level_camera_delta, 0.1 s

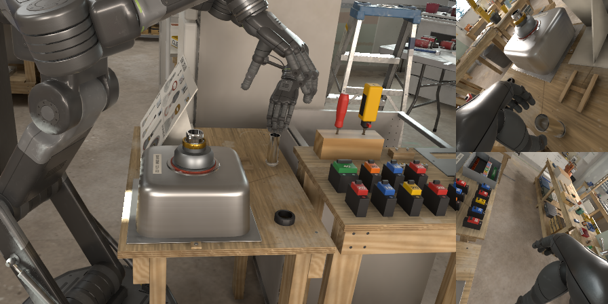R 106 232 815, -1 100 0, 95 1 -30, 96, tips 15 -12 123, 21 106 124, 4 106 125, -13 107 122, -28 104 102. L 181 486 1322, -1 100 -1, 38 1 93, 55, tips 15 -12 125, 21 -82 125, 4 -82 126, -13 -83 122, -27 -85 110. Base. Camera 623, 3 41 91, 100 -7 0

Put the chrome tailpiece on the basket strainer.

R500500500 L500508500500500500501t500500500i500500500m500500500r500500500 B500500500
